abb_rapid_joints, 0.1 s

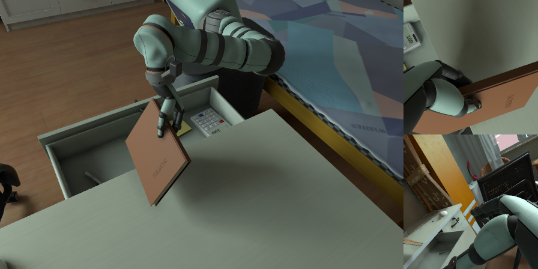R joints 29 128 18 144 164 16 32, 474 -62 951, -1 97 -25, 100 3 6, 81, tips 13 -10 103, 18 89 104, 3 90 105. L joints 128 107 -81 95 134 -134 -99, 566 545 892, 64 46 -62, 70 0 72, 11, tips 11 -37 104, 17 -59 105, 4 -62 104. Torso joints 17. Camera 751 922 1377, -41 -52 -75, -84 54 8
T_ROB_R: MoveAbsJ [29.1,127.8,18.4,144.2,164.4,15.9,32.4], vmax, fine, tool0;
T_ROB_R: g_MoveTo 80.6;
T_ROB_R: Set_thumb [12.6,-10.3,103.3];
T_ROB_R: Set_index [17.8,89.0,104.3];
T_ROB_R: Set_middle [3.4,89.6,105.3];
T_ROB_L: MoveAbsJ [128.4,106.9,-80.5,95.1,133.6,-134.4,-99.4], vmax, fine, tool0;
T_ROB_L: g_MoveTo 10.8;
T_ROB_L: Set_thumb [11.0,-37.1,103.7];
T_ROB_L: Set_index [17.2,-58.6,105.1];
T_ROB_L: Set_middle [3.8,-62.5,103.8];
Set_torso [16.9];

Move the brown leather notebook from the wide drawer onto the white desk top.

T_ROB_R: MoveAbsJ [29.0,127.8,18.4,144.3,164.4,16.0,32.4], vmax, fine, tool0;
T_ROB_L: MoveAbsJ [124.8,111.1,-79.7,90.0,127.0,-127.1,-113.1], vmax, fine, tool0;
T_ROB_L: g_MoveTo 0.0;
T_ROB_L: Set_thumb [17.6,-58.1,93.5];
T_ROB_L: Set_index [17.0,-41.0,99.7];
T_ROB_L: Set_middle [3.7,-58.2,102.8];
